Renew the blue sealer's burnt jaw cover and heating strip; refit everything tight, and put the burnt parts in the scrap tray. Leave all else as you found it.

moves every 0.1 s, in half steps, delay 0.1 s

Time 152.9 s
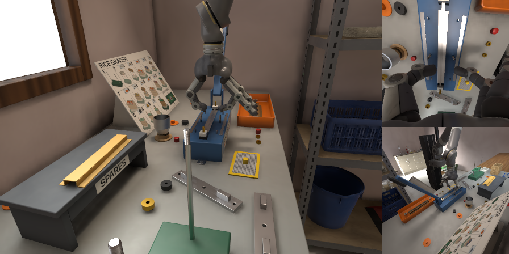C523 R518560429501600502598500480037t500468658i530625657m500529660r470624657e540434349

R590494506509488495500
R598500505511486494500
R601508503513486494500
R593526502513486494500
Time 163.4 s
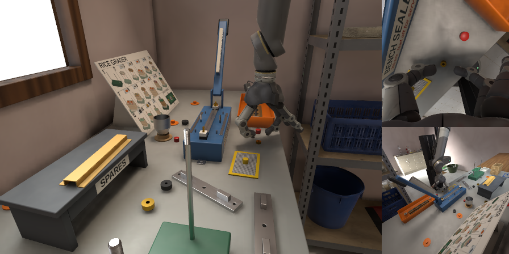C523 R552580422500600500596500529037t500468658i530624657m500529660r470625657e550428367

R500514498t500509500m500491500
R500528498t500513500m500488500
R500528500m500488500
R500520500t500509499m500494499
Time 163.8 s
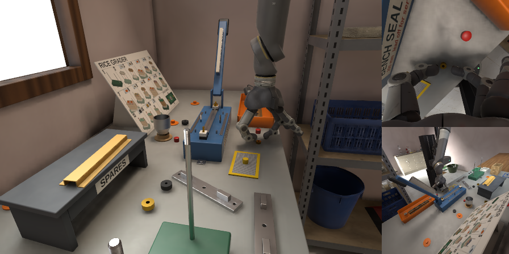C523 R552584421500600500596500529021t500476658i530624657m500520661r470625657e549430369

Rt500507500m500494500
R500502500t500496499i500499501m500497499
Rt500498498i500494505m500494497r500496503
Ri500493506r500492507
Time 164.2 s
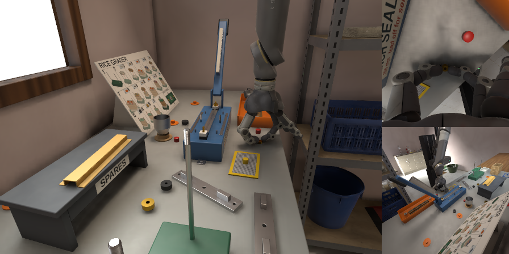C523 R552586421500600500596500529010t500480658i530623658m500514659r470624658e549432371

Rt500502499i500492506m500494498
Ri500492506r500492506
Ri500492506r500493505
Ri500492505m500496499r500495504
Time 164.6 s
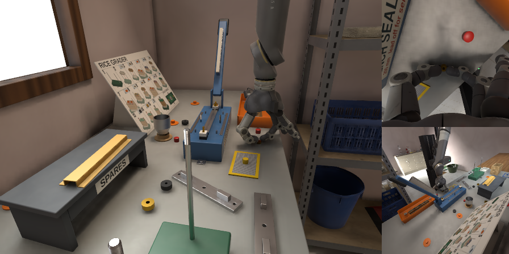C523 R552586421500600500596500529008t500480657i530613666m500511659r470613666e549432371

Rt500503499i500492505r500493504
Ri500492505r500494504
R500498500i500493504r500497502
R500484500i500492504m500496498r500496502
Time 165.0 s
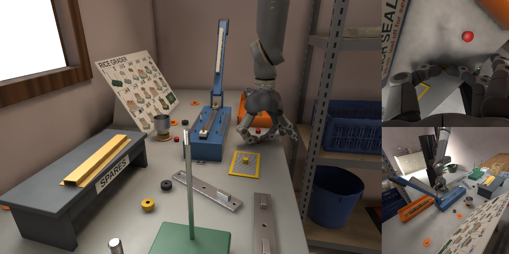C523 R552586421500600501596499529008t500480657i530607670m500511659r470608670e549431371

R498464500
R494438497498504500500
R487416494498508500500t500503499i500498501m500495498r500497502
R473406490500512500500i500499501r500496502
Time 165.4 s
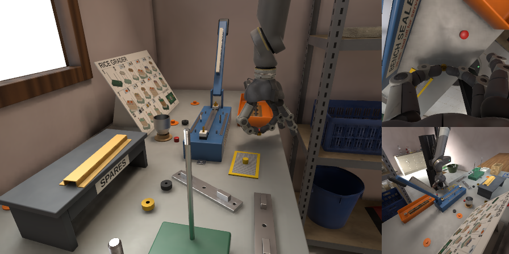C523 R551573421500600500597500526007t500480657i530601673m500511659r470603672e552424362

R458408484500512500500
R439424477500512500500
R422442470498514500500
R408466464498514498500
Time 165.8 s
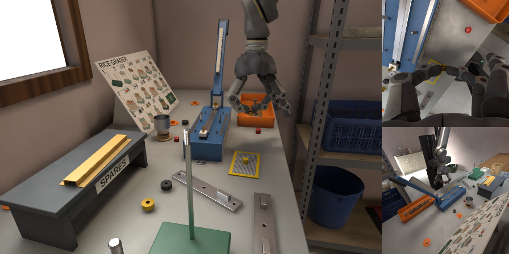C523 R538556416499600500599501516007t500480658i530600674m500511660r470600674e556418346

R401486461500512498500
R397498460500512500500
R401504461500512502500
R416510465500510502500
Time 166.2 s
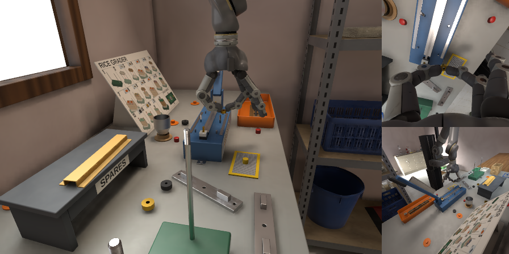C523 R519554408501600500600499507007t500480658i530600674m500511660r470600674e550422338

R433514472500506502500
R462522486
R486524496
R498516500
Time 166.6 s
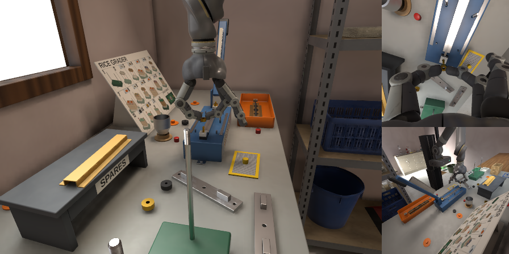C523 R507558403500600500600500503007t500480658i530600674m500511660r470600674e544428333

R500504500500500500500
hold
hold
hold
hold
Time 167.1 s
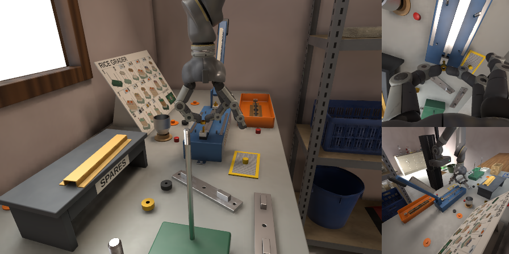C523 R507559403500600500600500503007t500480658i530600674m500511660r470600674e543430334

hold
R502504500
R502508500
R502512500
R500516500
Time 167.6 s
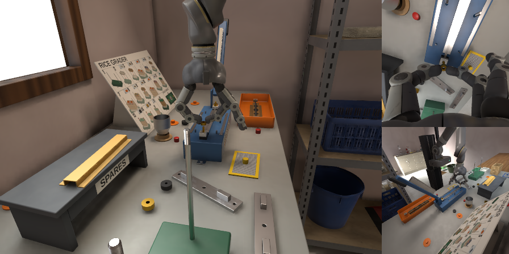C523 R507561403500600500600500504007t500480658i530600674m500511660r470600674e542430334

R500520500m500494497e494504511
R500518500e496504512
R500514500e495506505
R500512500e495506503
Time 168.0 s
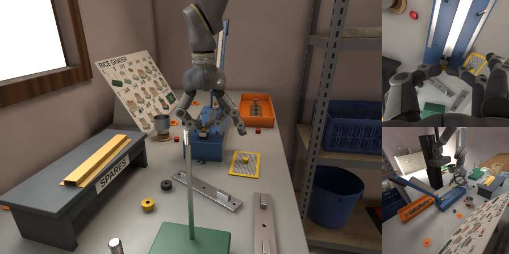C523 R507565403500600500600500503007t500480658i530600674m500510660r470600674e541432336

Re498504502
hold
hold
hold
hold
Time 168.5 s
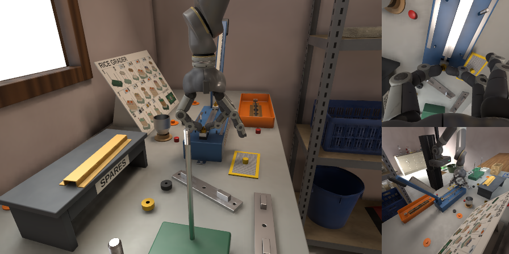C523 R507566403500600500600500503007t500480658i530600674m500510660r470600674e541432336

Rt500502499m500497498
Rt500500501m500499500
Rt500498500m500502500
Rt500497500m500503500
Rt500495500m500505500
Rt500489499i500512493m500514500r500512493
Rt500484502i500516490m500521500r500516490
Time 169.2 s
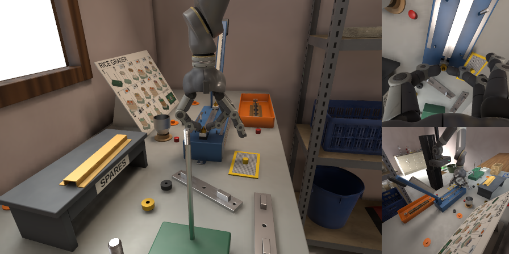C523 R507566403500600500600500503014t500476658i530600673m500514660r470600674e541432336

Rt500488501i500516490r500516490
Ri500512491r500514490
Ri500510493r500510492
Rt500499500
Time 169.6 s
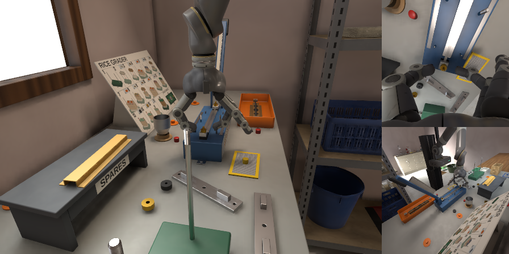C523 R507566403500600500600500503046t500464659i530619662m500533660r470620661e541432336

R500498500t500500499i500504496r500502498
R500496500r500504496
R500492500i500501499
R500480500
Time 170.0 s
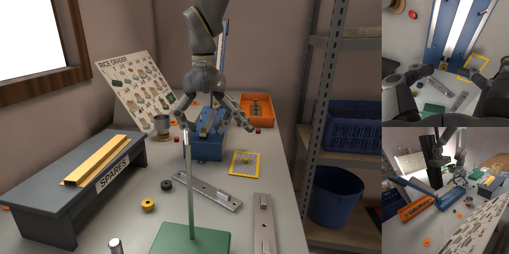C523 R507565403500600500600500503047t500463658i530623657m500534660r470621660e541432336

R500464500r500503497
R487448490500502500500
R466438473500504500500
R444442455500508500500r500503497
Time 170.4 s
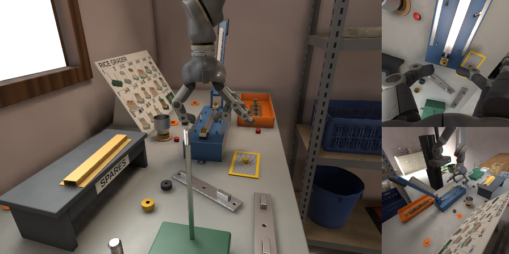C523 R505556402500600500600500502047t500463658i530624657m500534660r470620661e546427332

R429460445498510500500
R420476437498510500500
R417488435500512500500r500503497
R415492435500512500500
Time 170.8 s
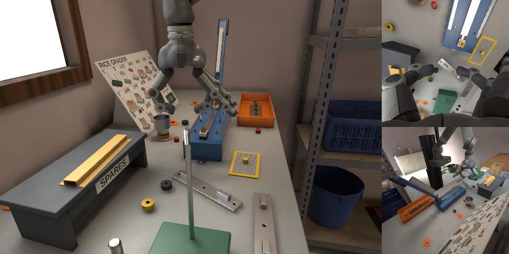C523 R489548389500600500600500495047t500464658i530624657m500534660r470619662e544430322

R417496435500512500500r500503497
R416500437500512500500r500503497
R417502435500510502500r500503497
R417504435500510502500
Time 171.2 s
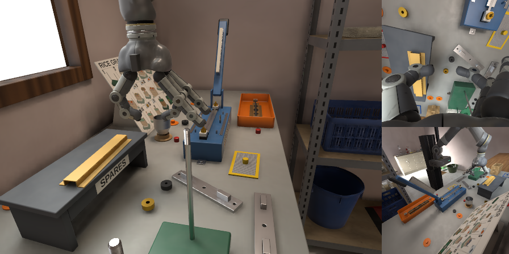C523 R470547374501600500599499485047t500464658i530624657m500534660r470617664e539439315

R419506435500512502500r500505496
R424508440500510502500
R437510450498506502500
R456516469498504502500r500505496
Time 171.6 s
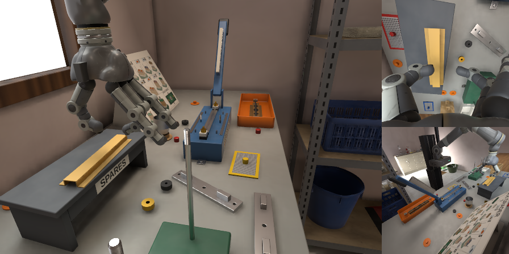C523 R453548360501600500597499477047t500463658i530624657m500534660r470619662e533450312

R480524487r500505496
R494520497
R500508500
Rr500502498
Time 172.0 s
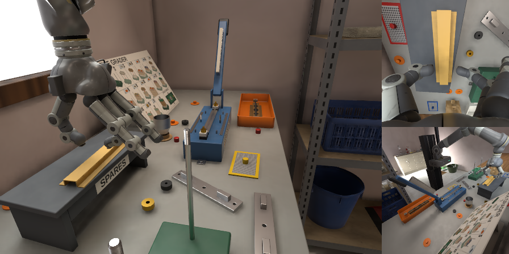C523 R448552357500600500597500476047t500464658i530624657m500534660r470623658e531453312

hold
hold
hold
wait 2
R498520498500496500500
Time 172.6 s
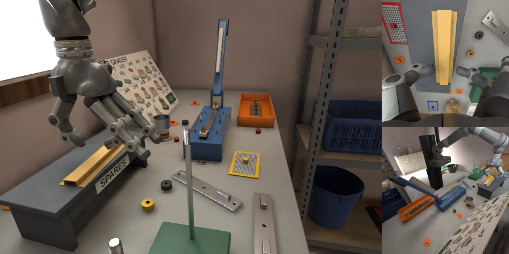C523 R448552357500600500597500476047t500464658i530624657m500534660r470623659e531453312

R495538495500494500500
R494540497502494500500
R498530500
R500520498
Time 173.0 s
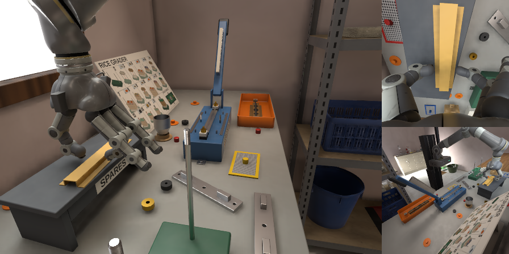C523 R448560356500600500598500480047t500464658i530624657m500534660r470623659e529457312

R500514500
R500508500
Rm500501501
hold
hold
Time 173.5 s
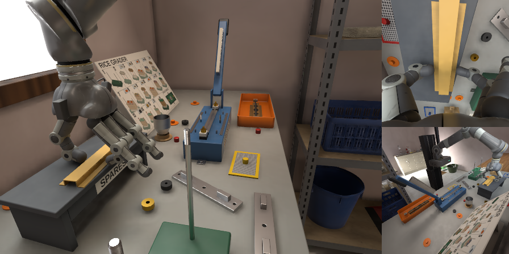C523 R448562356500600500598500480047t500464658i530624657m500534659r470623659e529458312

Rt500504500m500496501r500502498
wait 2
Rm500499500
Rt500504499i500498502m500497499r500501499
Ri500493506m500495499r500497503
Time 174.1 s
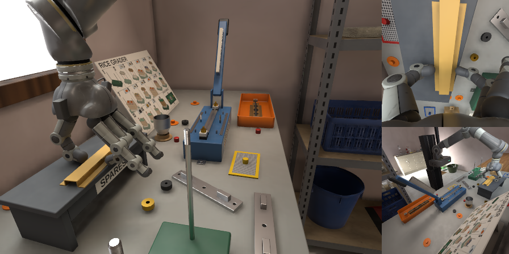C523 R448562356500600500598500480043t500466658i530624657m500532660r470622660e529458312

Rt500504499i500493506r500494505
Ri500492506r500493506
Ri500492506r500494505
Ri500492506r500495504
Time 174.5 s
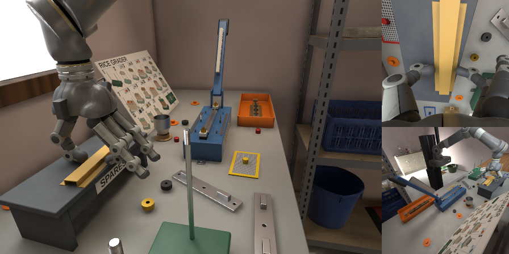C523 R448562356500600500598500480043t500466658i530615665m500532660r470615666e529458312

Ri500492505
R500500500i500492505r500498502
R500494500i500493504
R502488502i500493504
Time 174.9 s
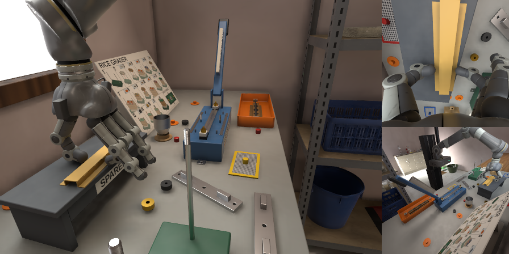C523 R448561356500600500598500480043t500466658i530606671m500532660r470611668e529458312

R503482505m500494498r500498501
R512480512
R522484526i500498501r500496502
R538490542r500496502
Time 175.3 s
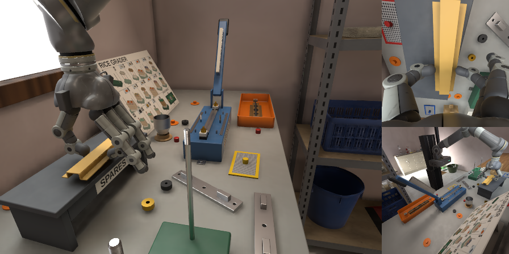C523 R450558359500600500598501480043t500466658i530601673m500533661r470608670e531454313

R552492558r500496502
R562492572r500495503
R569494577500502498500
R571498579r500496502
